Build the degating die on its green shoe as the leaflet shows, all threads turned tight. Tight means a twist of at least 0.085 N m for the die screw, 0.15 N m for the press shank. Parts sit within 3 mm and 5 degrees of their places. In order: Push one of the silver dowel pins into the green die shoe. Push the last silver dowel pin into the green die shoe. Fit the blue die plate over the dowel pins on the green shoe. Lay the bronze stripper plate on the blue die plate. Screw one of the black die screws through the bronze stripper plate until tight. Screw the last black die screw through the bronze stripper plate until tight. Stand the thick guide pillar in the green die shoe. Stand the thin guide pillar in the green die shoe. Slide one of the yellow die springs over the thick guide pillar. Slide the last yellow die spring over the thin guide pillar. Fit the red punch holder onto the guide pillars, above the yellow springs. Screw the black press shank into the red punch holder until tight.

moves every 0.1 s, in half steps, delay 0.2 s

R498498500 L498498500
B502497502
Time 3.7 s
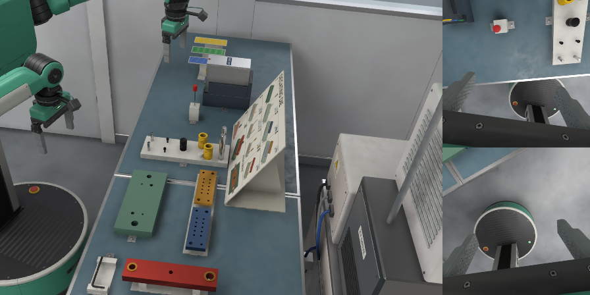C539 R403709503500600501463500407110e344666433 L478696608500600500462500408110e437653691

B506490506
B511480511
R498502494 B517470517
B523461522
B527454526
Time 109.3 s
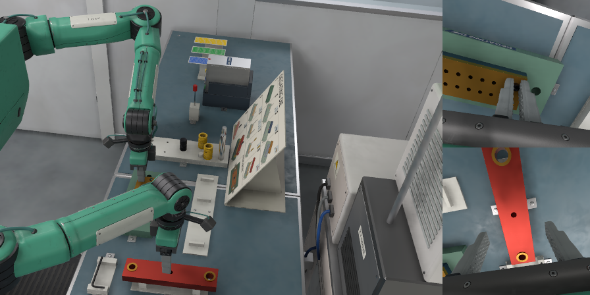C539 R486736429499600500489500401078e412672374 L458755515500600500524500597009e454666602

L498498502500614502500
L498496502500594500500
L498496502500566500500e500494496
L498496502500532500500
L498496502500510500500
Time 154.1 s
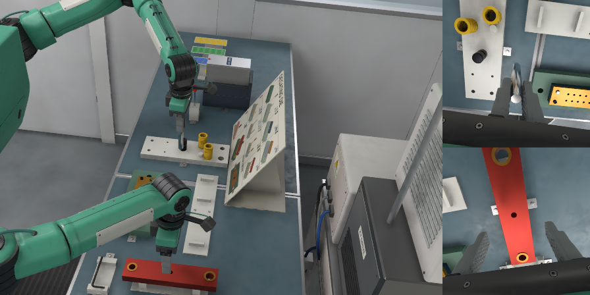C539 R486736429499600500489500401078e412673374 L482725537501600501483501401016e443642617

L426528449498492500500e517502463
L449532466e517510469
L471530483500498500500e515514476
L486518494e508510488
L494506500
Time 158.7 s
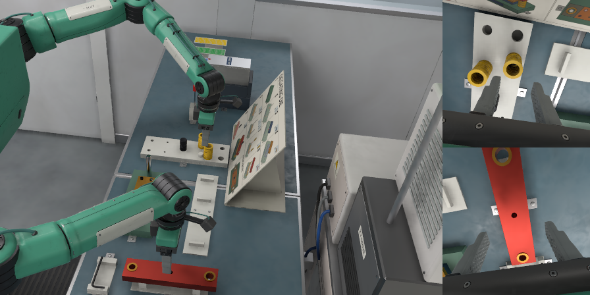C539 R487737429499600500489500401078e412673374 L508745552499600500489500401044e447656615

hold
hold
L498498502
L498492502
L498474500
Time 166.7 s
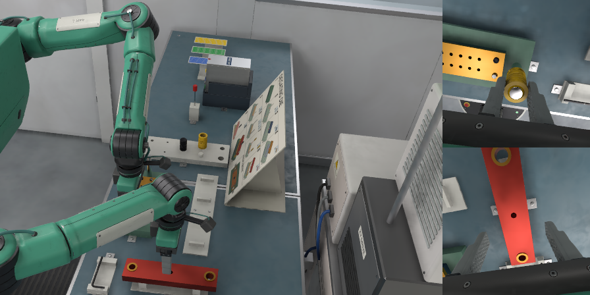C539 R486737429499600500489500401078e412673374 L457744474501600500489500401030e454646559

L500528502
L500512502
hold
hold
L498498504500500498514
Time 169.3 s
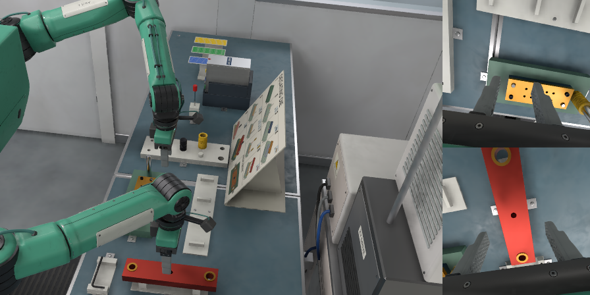C539 R486737429499600500489500401078e412673374 L479734516501600500489500401044e450643599

L549512600e482520557
L549512598e482522553
L547514596e482522549
L547518598e485522542
L547522594
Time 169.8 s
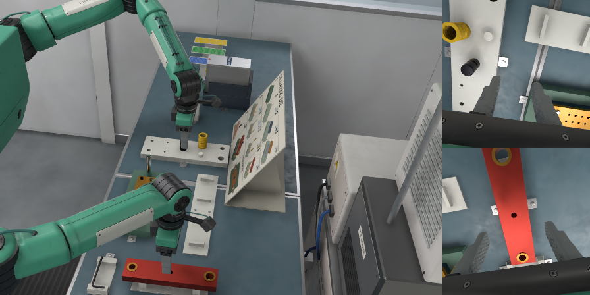C539 R486736429499600500489500401078e412673374 L492738542501600500489500401044e445647616

L539526579
L530530563
L519530541500500500500
L509528520
L504516508
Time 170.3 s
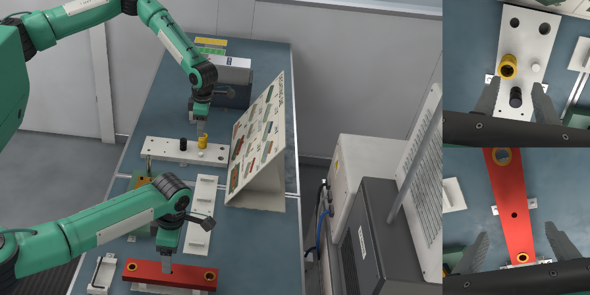C539 R486736430499600500489500401078e412673374 L504745565501600500489500401044e441654626

hold
hold
hold
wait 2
L498498496
hold
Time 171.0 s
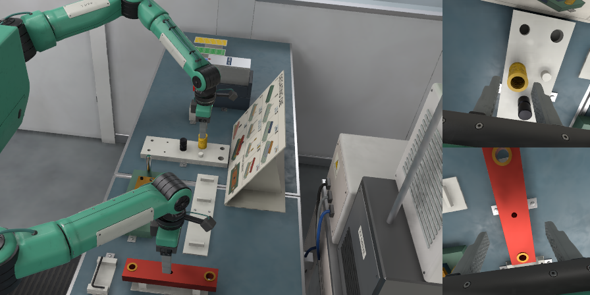C539 R486736430499600500489500401078e412673374 L505749568501600500489500401044e441657626

hold
hold
L496512500e508504488
L496526500
L496530500502500502500
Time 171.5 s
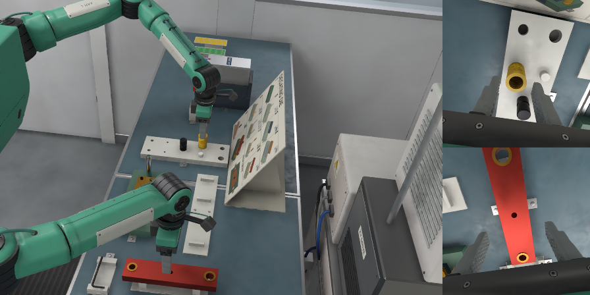C539 R486736430499600500489500401078e412673374 L505749567501600500489500401044e441657626

L498524500
L498512500500500500500
hold
hold
hold
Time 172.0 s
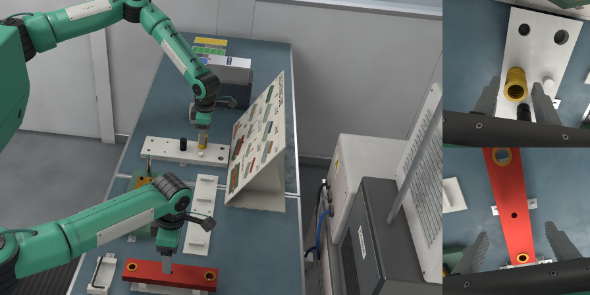C539 R486736430499600500489500401078e412673374 L505755567500600500489500401044e443659625

L498498500500500500460
L498498500500500500460
L498498500500500500462
hold
hold
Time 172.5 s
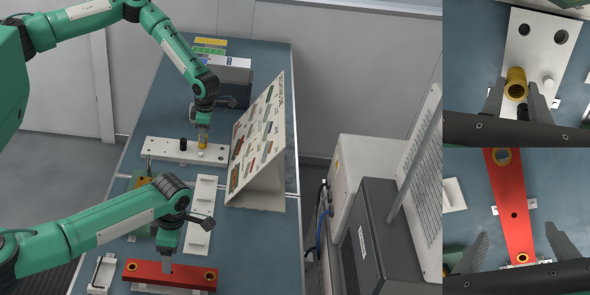C539 R486736430499600500489500401078e412673374 L505755567500600500489500401030e443659625

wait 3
L496476500
L496456498
L490450492
L482458485e498478496
L471454471e498470492
L460446455
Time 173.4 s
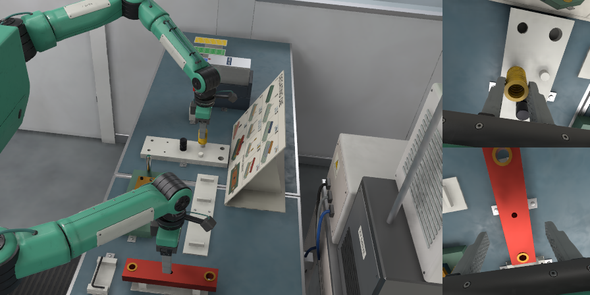C539 R486736430499600500489500401078e412673374 L504747566500600500489500401030e441655626

L446440440
L438438434
L434440430e503462476
L434444428e505460470
L434448426e507464464
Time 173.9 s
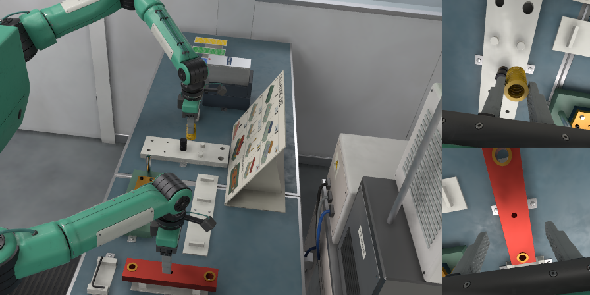C539 R486736429499600500489500401078e412673374 L491733552500600500489500401030e440644623

L432452426e507468462
L432458426e509470458
L436468430e511474456
L450484444
L461502461
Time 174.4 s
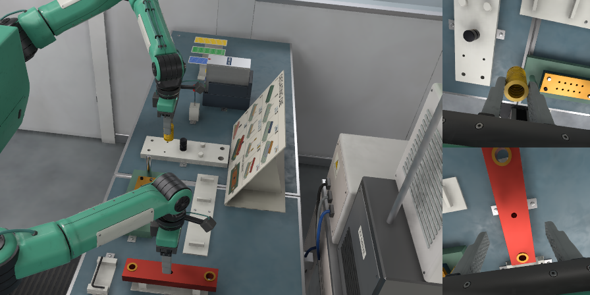C539 R486736429499600500489500401078e412673374 L474720532500600500489500401030e442635613

L475518477
L486528488
L494520496
L496506500
hold
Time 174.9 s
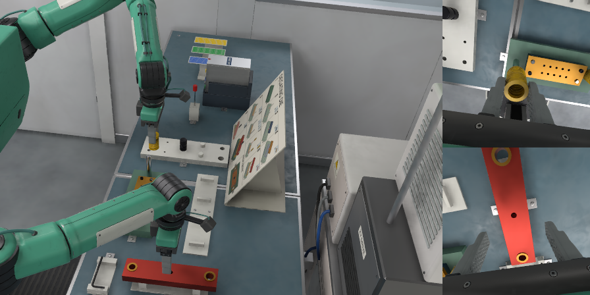C539 R486737429499600500489500401078e412673374 L467724523499600500489500401030e444636608

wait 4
L498498502
hold
hold
L486512504
L476526505
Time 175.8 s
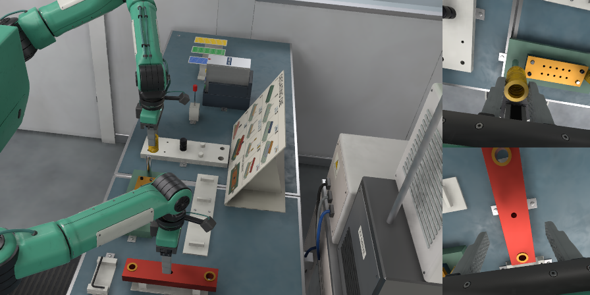C539 R486736429499600500489500401078e412673374 L467724523500600500489500401030e444636608

L478532505e504506496
L486530504e506508492
L492532502500500498500
L496540502
L500554502
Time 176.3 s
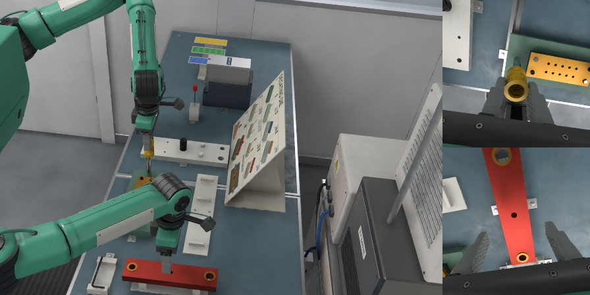C539 R486736429499600500489500401078e412673374 L463730524500600500489500401030e445637608

L500566502
L500566502
L498558502e515532482
L498542502e511522484
L496530502
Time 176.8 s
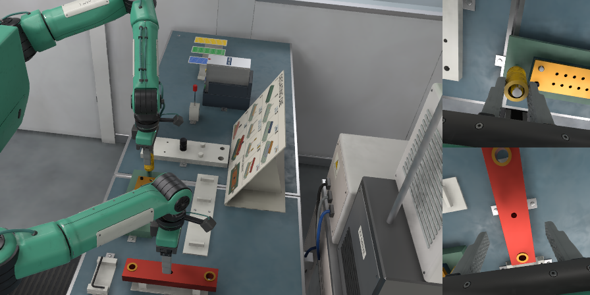C539 R486737429499600500489500401078e412673374 L463746524500600500489500401030e449646605

L498514500
hold
hold
L498500502500500500514
hold
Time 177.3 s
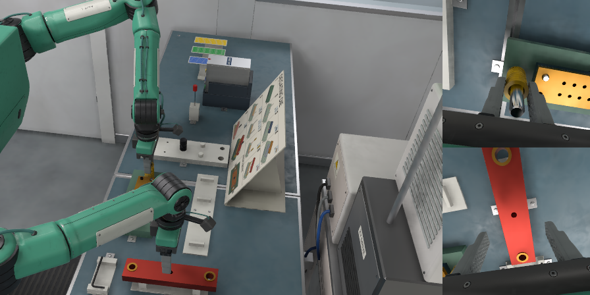C539 R486736429499600500489500401078e412673374 L463753524500600500489500401030e451649603

hold
hold
R498500502 L498494502
R498514502 L498474502
R498530502 L498448500
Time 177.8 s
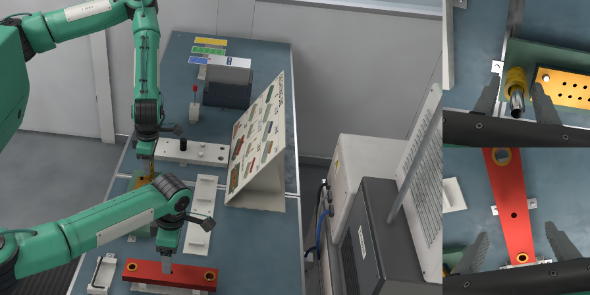C539 R486737429499600500489500401078e412673374 L463753524500600500489500401044e451649603

R498546504 L498426500
R500552504 L498420502e481456515
R500548506 L504434510
R500532504500500498500 L511458520
R500516502 L525478543
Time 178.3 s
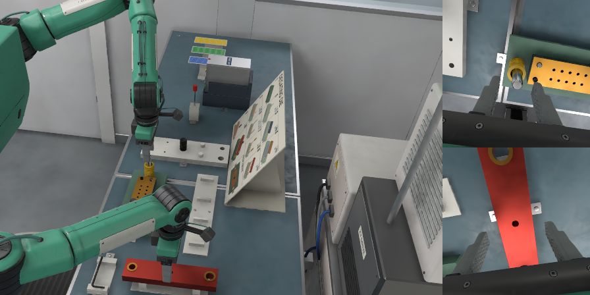C539 R487748430499600500489500401078e413678375 L463736525501600500489500401044e446640607

L540488561500500500497
R498498502 L549500580
L557510590e478520555
L559518592500500500500e478522551
L557522590e483526543
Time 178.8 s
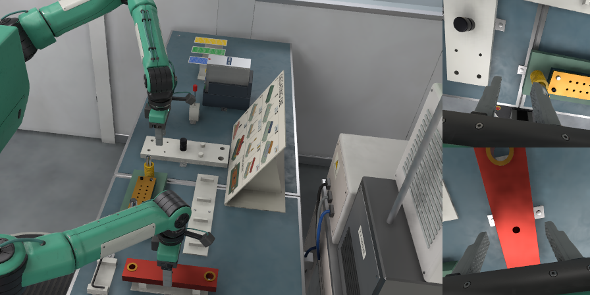C539 R487751430500600500489500401078e413679375 L473734539500600500489500401041e442641618

L551530582e487544542
L546536570e493554534
L530540549e499544518
L515536527e504526504
L504522508e506514496
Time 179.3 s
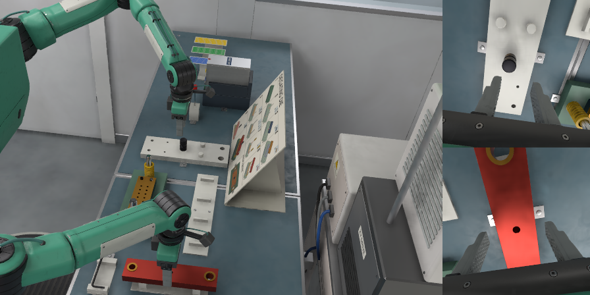C539 R487751430500600500489500401078e413679375 L488743562500600500489500401041e436652632

L500506502e506508494
hold
hold
hold
hold
L498498498
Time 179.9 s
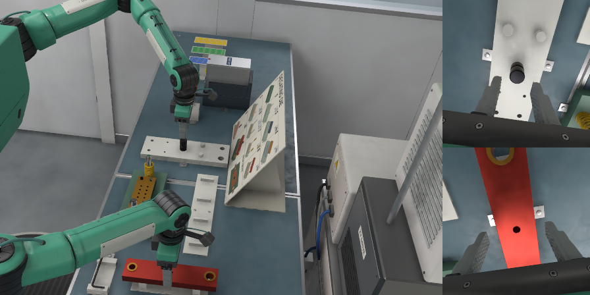C539 R487751430500600500489500401078e413679375 L489746563500600500489500401041e437654632

L498496498
hold
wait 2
R498516500
R498532500
R498538500
